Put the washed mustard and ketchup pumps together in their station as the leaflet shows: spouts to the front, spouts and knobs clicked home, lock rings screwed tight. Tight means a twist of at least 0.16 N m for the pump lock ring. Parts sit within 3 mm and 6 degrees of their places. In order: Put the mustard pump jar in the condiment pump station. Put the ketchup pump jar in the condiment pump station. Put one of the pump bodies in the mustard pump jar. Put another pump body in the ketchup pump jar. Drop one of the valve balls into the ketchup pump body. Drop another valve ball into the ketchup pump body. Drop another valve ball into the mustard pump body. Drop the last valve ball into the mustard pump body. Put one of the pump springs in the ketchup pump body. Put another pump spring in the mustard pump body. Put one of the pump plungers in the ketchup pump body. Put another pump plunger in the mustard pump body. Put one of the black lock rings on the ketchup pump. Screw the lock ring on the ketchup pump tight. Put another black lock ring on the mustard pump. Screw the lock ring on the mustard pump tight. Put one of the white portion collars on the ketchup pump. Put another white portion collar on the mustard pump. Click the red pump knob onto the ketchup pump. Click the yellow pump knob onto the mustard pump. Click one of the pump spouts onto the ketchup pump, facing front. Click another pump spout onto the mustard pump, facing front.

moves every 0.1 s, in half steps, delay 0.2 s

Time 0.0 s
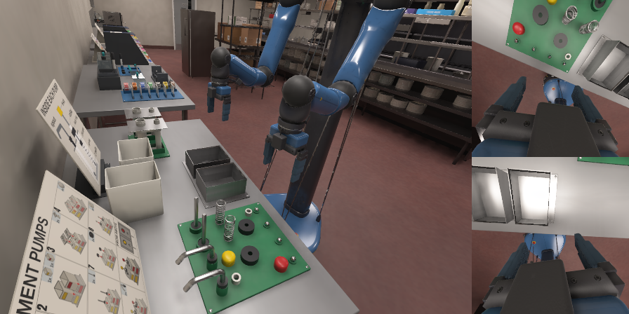C531 R489596486500600500435500576094e539562543 L542595389500600500435500576094e595552447

hold
B502500502
B506501506
B512502512
B517504519
B522505524
L499504494 B526505528
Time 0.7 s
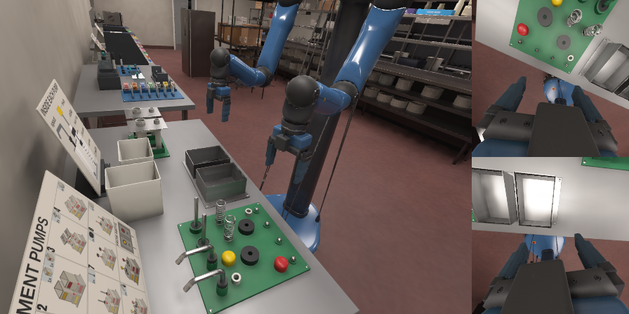C531 R488595478500600499433500574094e536562537 L544595384500600500432500574094e595552443

B529506530
B530506532
B530506532
B529506531
B526506529
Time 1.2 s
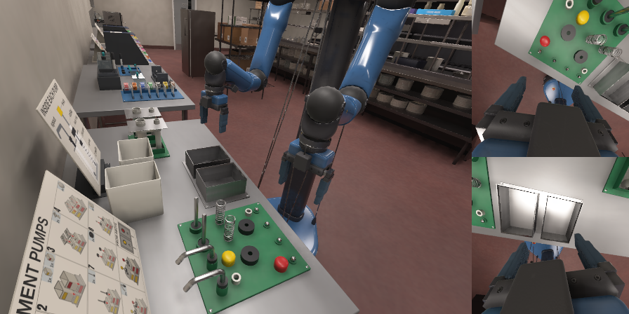C531 R486596451500600500424500565094e527562515 L553596363500600500424500565094e597552429

R502498501 B523505526
B519504521
B514502515
B508501508
hold
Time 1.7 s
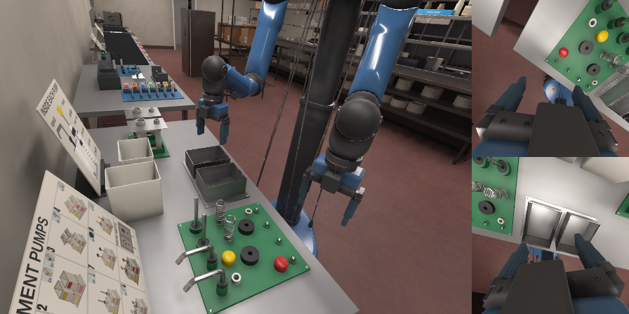C531 R488596430500600500419500559094e522562498 L562596349500600500419500559094e600552418

hold
hold
hold
hold
hold
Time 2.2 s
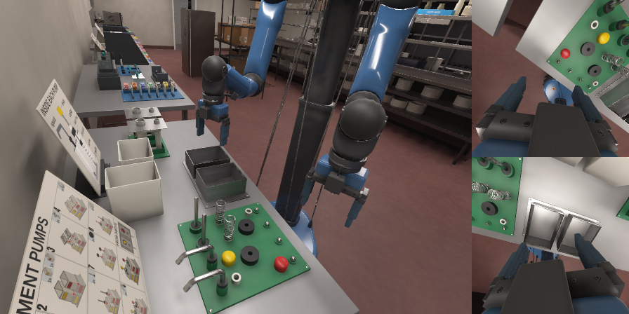C531 R488595430500600500419500558094e522562497 L562595349500600500419500558094e600552418

hold
hold
hold
R485500505496502502460
R466502509492506505460
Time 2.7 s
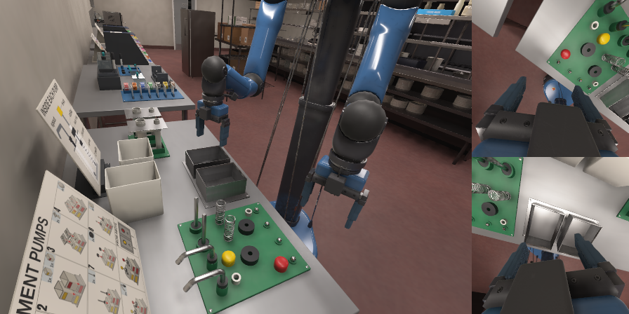C531 R488596430500600500419500558094e522562497 L562595349500600500419500558094e600552418

R440504517496512502460
R421506521500516500500
R408508523500516500460
R404508525498518503461
R404506525497518505500
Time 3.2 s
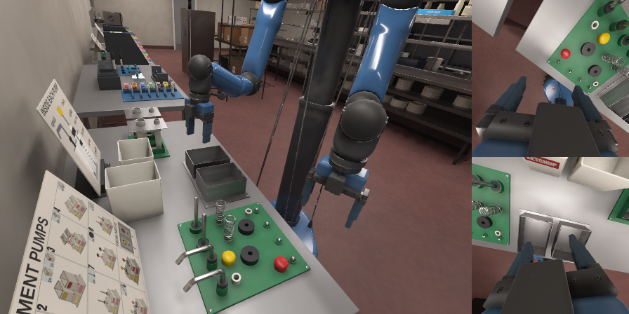C531 R470597434498600497426501567058e516561498 L562595349500600500419500558094e600552418

R404506525497518505500
R404506525497518505500
R404506525497518505500
R404508525497518505500
R404510525497518505500
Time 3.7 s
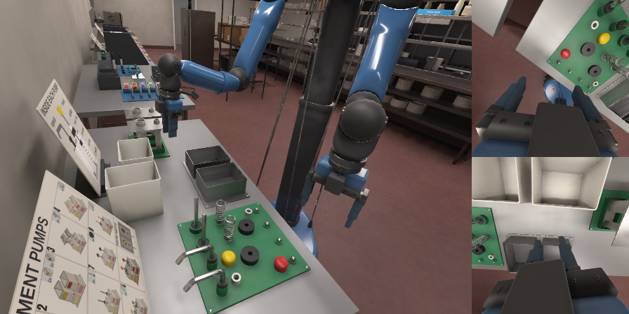C531 R444599441494600495438500579034e505557497 L562595349500600500419500558094e600552418

R405512524497518505500
R405514524499518506500
R413520523499518506500
R425528519497516505500
R450532512497510505500
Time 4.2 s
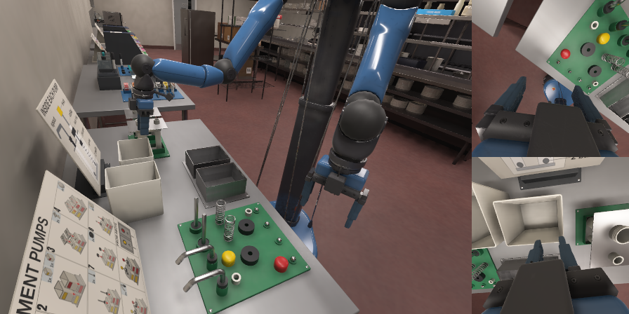C531 R418604448489599494453500588034e491549496 L562595349500600500419500558094e600552418

R478532505500506504500
R494522501
hold
hold
hold
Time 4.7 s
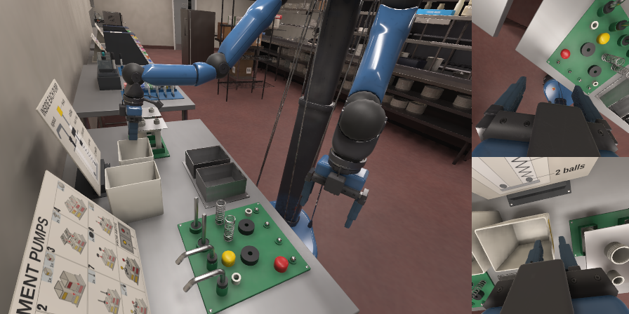C531 R411610449487599494458500591034e486546495 L562595349500600500419500558094e600552418

hold
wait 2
R502514501
R502528504
R501532503
R500528500
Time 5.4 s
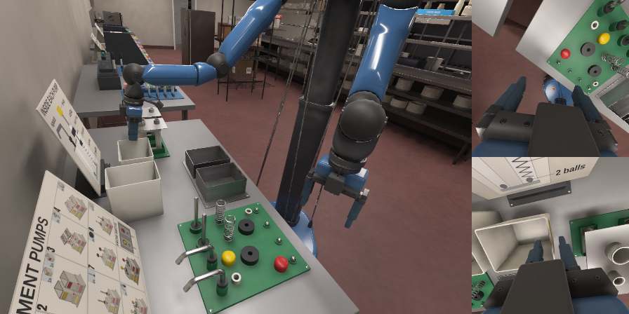C531 R411612450487599494458500591034e487546495 L562595349500600500419500558094e600552418

R500516500
hold
hold
hold
hold
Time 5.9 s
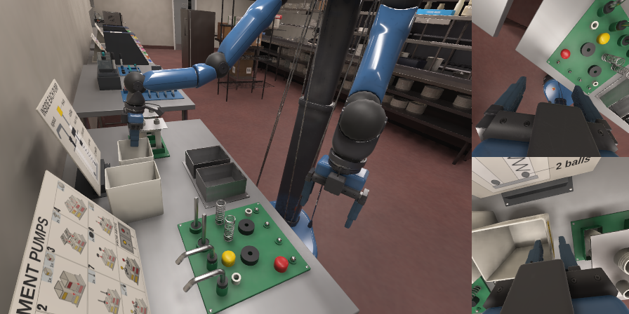C531 R411617450486599494458500591034e486546495 L562595349500600500419500558094e600552418

R500500500498500499466
hold
hold
hold
hold
hold
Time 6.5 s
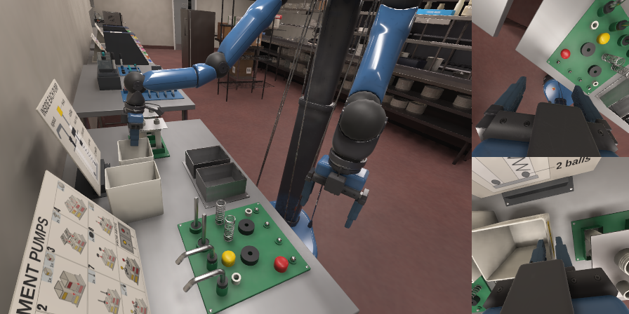C531 R411617450487599493458501591008e486546495 L562595349500600500419500558094e600552418

hold
hold
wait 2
R500480500500498500500
R499456502500494500500
R498432503499480502500
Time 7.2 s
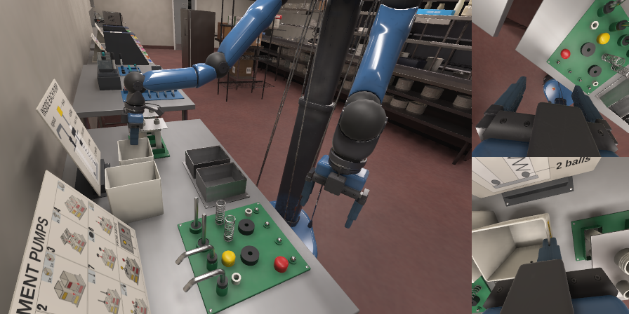C531 R411616450487599494457500590002e486546495 L562595349500600500419500558094e600552418

R506420513497466501500
R527426533498454499500
R551440551500444500500
R573460553500440500500
R589476543498440499500
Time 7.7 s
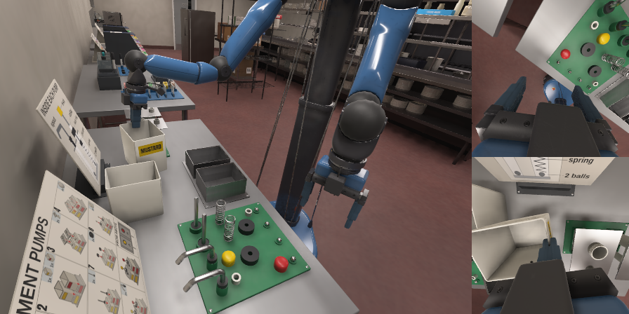C531 R416598456489599490428500570002e492552501 L562595349500600500419500558094e600552418

R598484514498444499500
R601484481500448500500
R597486454501452498500
R591486441499456497500
R586488433499458497500
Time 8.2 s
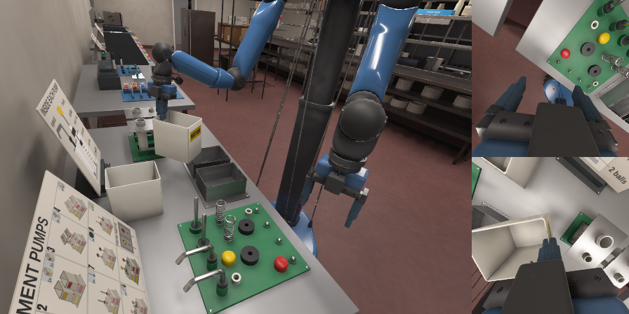C531 R441593457495599486403499525002e507561507 L562595349500600500419500558094e600552418

R582488429498458499500
R580488427498460499500
R578490428499460497500
R579494429499462497500
R578498431499462497500
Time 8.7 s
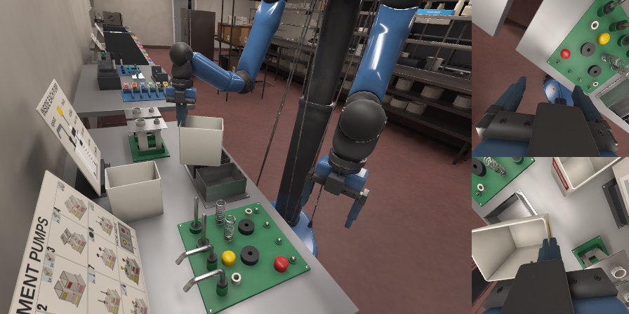C531 R464590438501599486401499486002e513562501 L562595349500600500419500558094e600552418

R572504437498464499500
R564512446498470499500
R542522467501480498500
R518526486501488498500
R505516496
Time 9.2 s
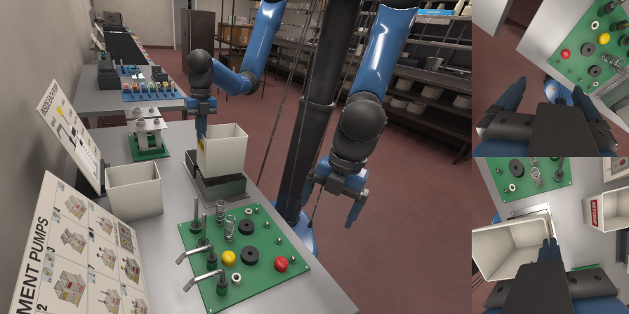C531 R481593422506599487409500458002e518561495 L562595349500600500419500558094e600552418

hold
hold
hold
hold
hold
hold
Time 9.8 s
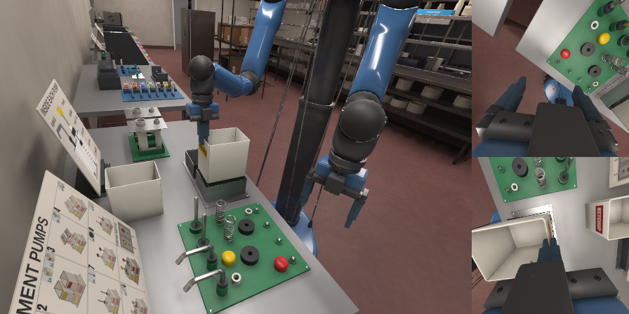C531 R482595422506599487410500456002e518561495 L562595349500600500419500558094e600552418

R501508503499500497500
R501520503
R501522503
R501520503501500498500
R500524500
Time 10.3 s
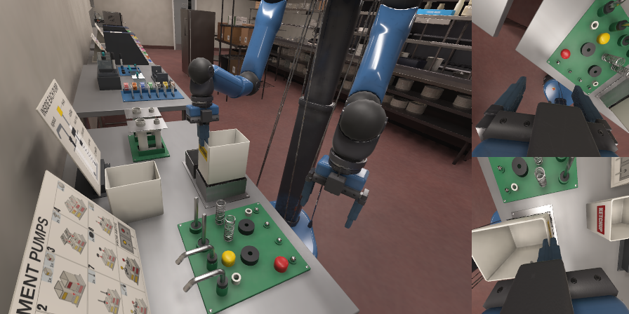C531 R482599422507599486410500456002e518561496 L562595349500600500419500558094e600552418

R500534500
R502550501
R502560501
R502550501
R501532503
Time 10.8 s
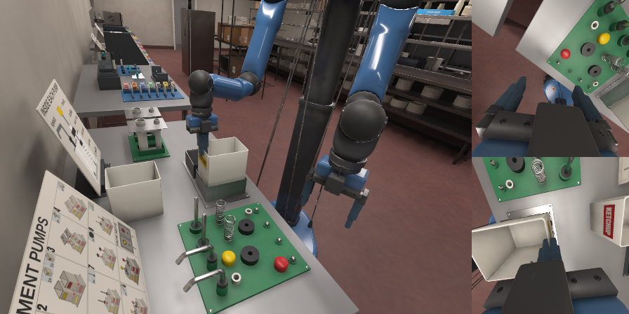C531 R482609422507599486410500456002e519562498 L562595349500600500419500558094e600552418

R501514503
hold
hold
hold
hold
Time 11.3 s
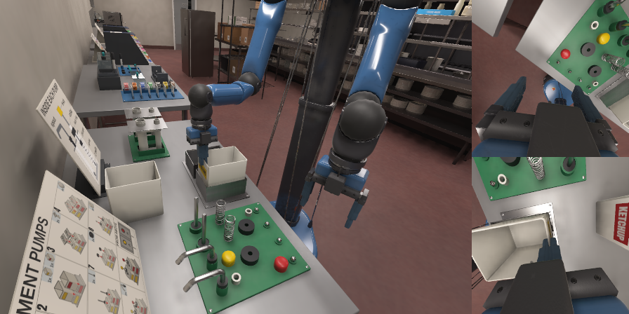C531 R482616422507599486410500456002e520562498 L562595349500600500419500558094e600552418

R502500501500500500524
hold
hold
hold
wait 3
R500498500
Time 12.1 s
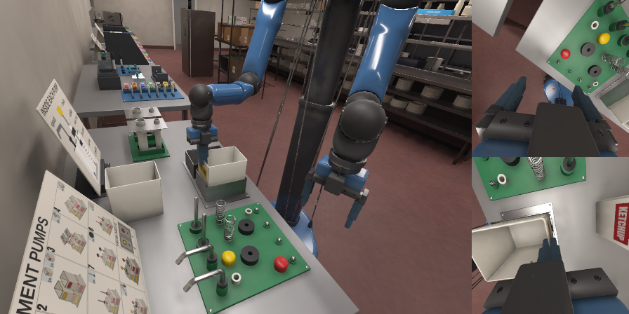C531 R482616422507599487410500456009e520562498 L562595349500600500419500558094e600552418

hold
hold
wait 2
R500480500500500500508
R500458500500502500500
R489448498498516499500
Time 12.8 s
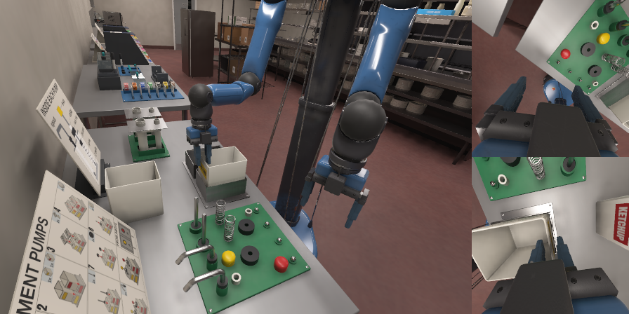C531 R482616422507599487410501456026e519562498 L562595349500600500419500558094e600552418

R474450493497532498500
R446458485494550499500
R419470478492564497500
R404482476491570499500
R398488474490574501500
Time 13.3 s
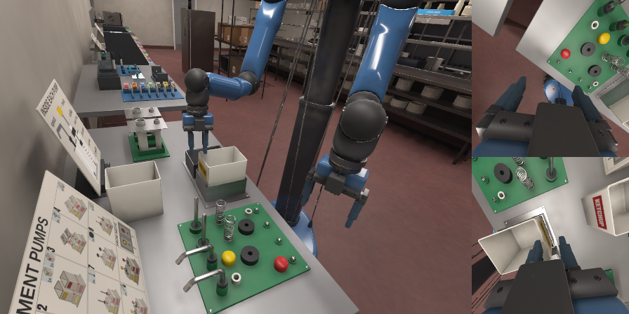C531 R473603420503598481401500484034e514560495 L562595349500600500419500558094e600552418

R398492474491576504500
R398496474492576505500
R399500473491574506500
R401504474491574506500
R409514476493570507500
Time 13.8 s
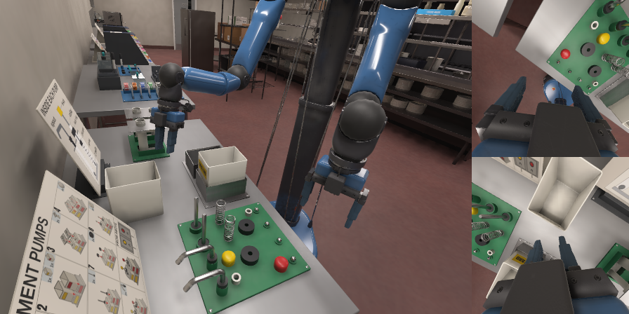C531 R445601413486596477415501553034e503552486 L562595349500600500419500558094e600552418

R421522479495562508500
R450530486496544507500
R478530493498524503500
R496520500
R502506501501502503500
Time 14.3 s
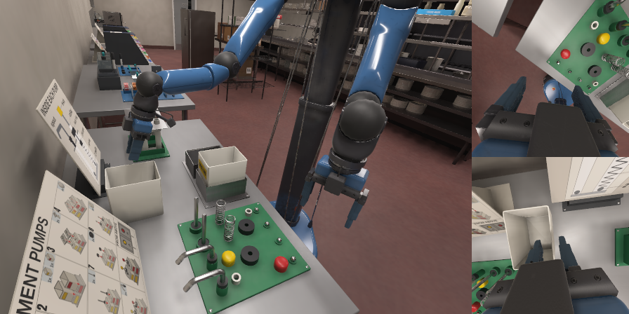C531 R425607407470594484454501589034e494540477 L562595349500600500419500558094e600552418

hold
hold
hold
hold
hold
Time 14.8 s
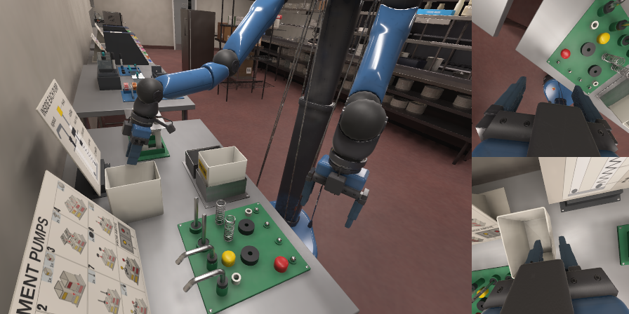C531 R425608407469594485457500590034e495540476 L562595349500600500419500558094e600552418

R497514501
R496528500
R497534501
R500530500
R500518500
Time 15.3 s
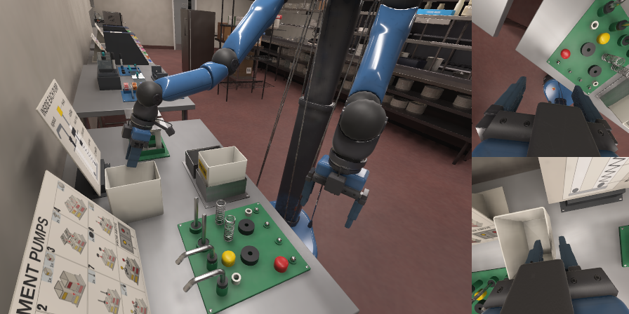C531 R425613407469594485456500590034e493538475 L562595349500600500419500558094e600552418

hold
hold
R502498501
hold
hold
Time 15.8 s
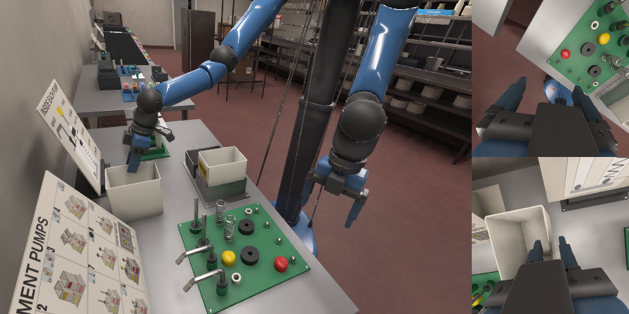C531 R425616407469594485456500590034e492537474 L562595349500600500419500558094e600552418

R500500500500498500465
hold
hold
hold
hold
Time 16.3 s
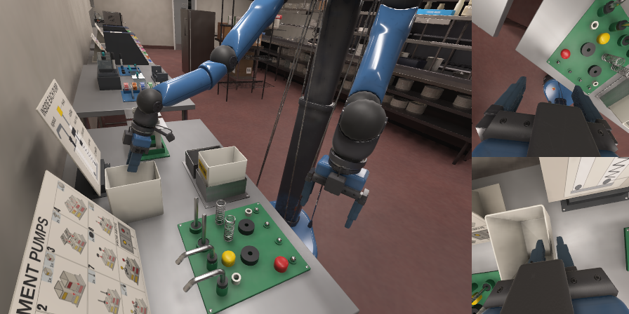C531 R425616407469594485456500590012e492537474 L562595349500600500419500558094e600552418

hold
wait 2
R502480501
R503458507
R508444521
R516438543
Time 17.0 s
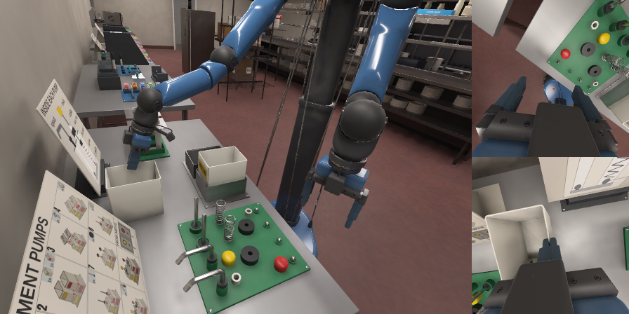C531 R425614407469594485456499590002e494539476 L562595349500600500419500558094e600552418

R525440562
R531444576
R534450582
R533454584
R533458584
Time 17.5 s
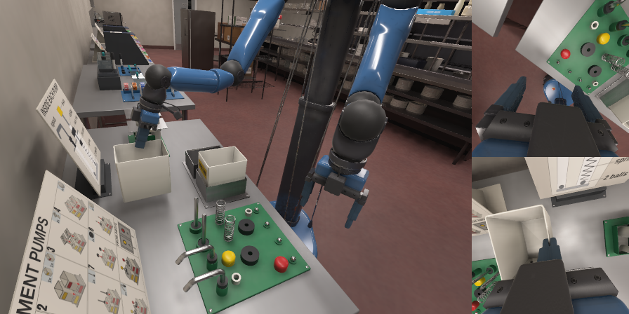C531 R431598422469594485455500589002e504555491 L562595349500600500419500558094e600552418

R534460585
R539462585
R543466586
R550470583
R554474580
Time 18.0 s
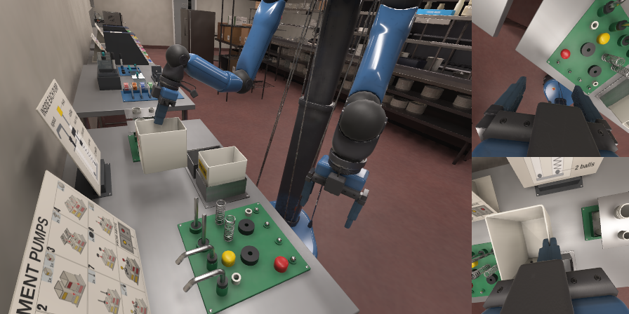C531 R441587446469594485455500589002e515563506 L562595349500600500419500558094e600552418

R562482574
R570492569
R578502560
R584512550
R582526542
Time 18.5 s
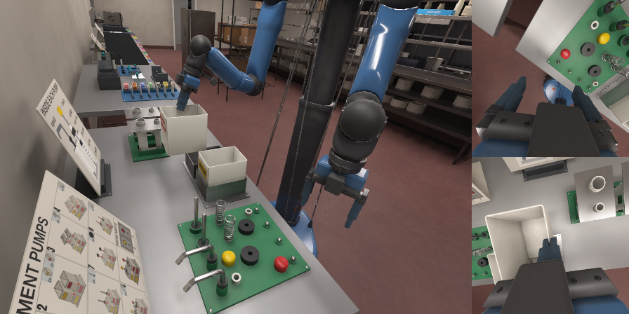C531 R458583466469594485456500590002e531568521 L562595349500600500419500558094e600552418

R574538536
R550542526
R523538512
R507526504
hold
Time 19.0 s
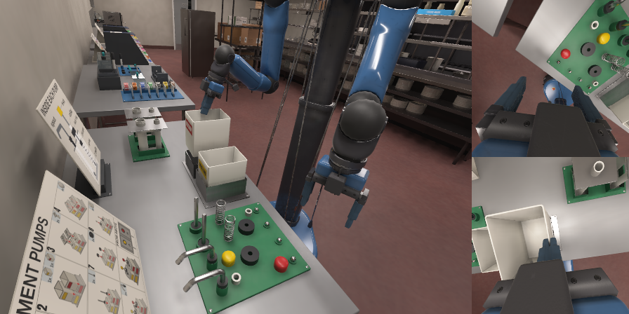C531 R476592476469594485456499590002e547568536 L562595349500600500419500558094e600552418

hold
R500496500498500499500
hold
R502498501
hold
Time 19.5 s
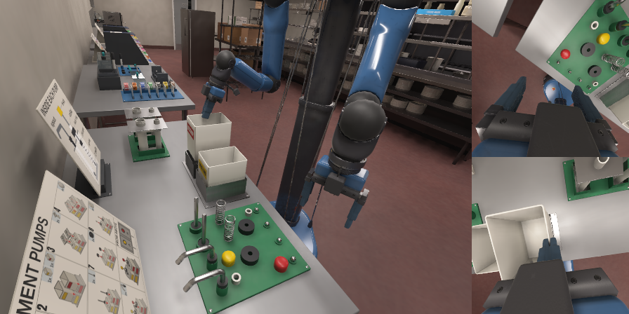C531 R476594476469594485456500590002e547567537 L562595349500600500419500558094e600552418

hold
hold
R501508498498500499500
R499518497
R500520500
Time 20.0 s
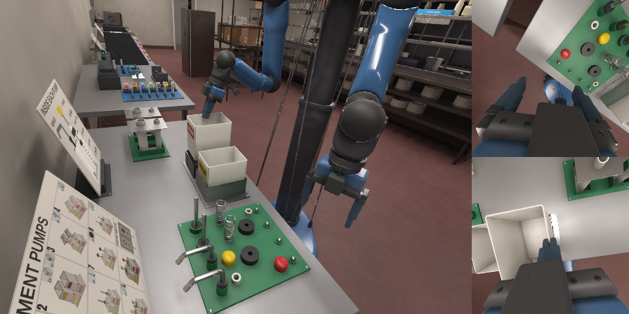C531 R476595476469594485456500590002e548567537 L562595349500600500419500558094e600552418

R502520501498500499500
R500526500
R502534501
R503548499
R503560499
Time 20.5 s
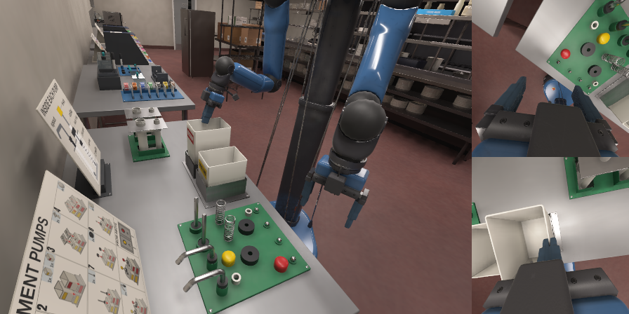C531 R476602475470594484456501590002e549567538 L562595349500600500419500558094e600552418

R502550501
R502534501
R502516501
hold
hold
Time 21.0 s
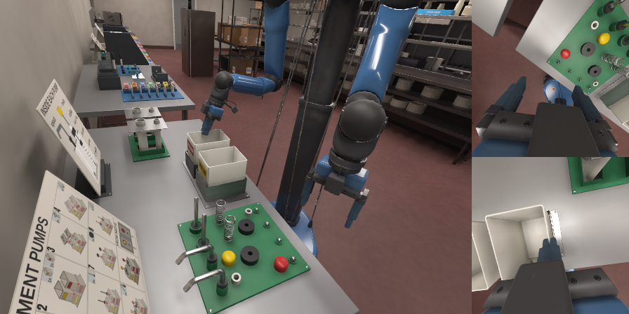C531 R476615475470594484456501590002e551567540 L562595349500600500419500558094e600552418

hold
hold
hold
R503496499
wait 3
R500500500500500500524
hold
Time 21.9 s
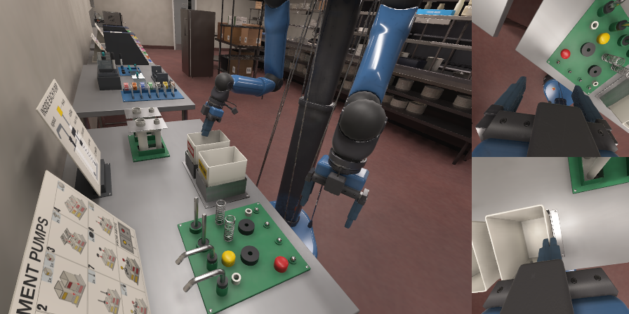C531 R476615475470594484456501590002e551567540 L562595349500600500419500558094e600552418

hold
hold
R502498501
hold
hold
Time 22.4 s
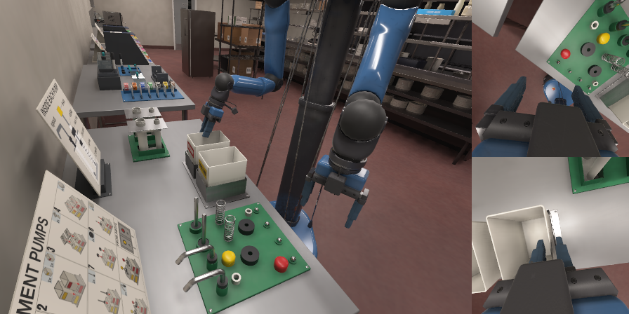C531 R476614475469594484456501590026e551567540 L562595349500600500419500558094e600552418

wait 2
R500478500500500500536
R497458501
R486448503500494500500
R469448504500488500500
R440456505499484502500
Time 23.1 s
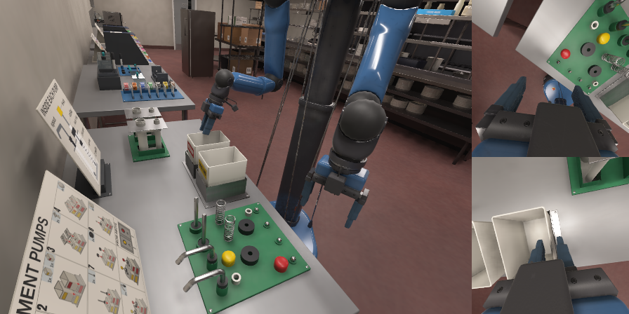C531 R475609475470594484455501589029e550567539 L562595349500600500419500558094e600552418

R415466508499480502500
R404476511500476500500
R399482510499476502500
R398486512501478503500
R400486513501478503500
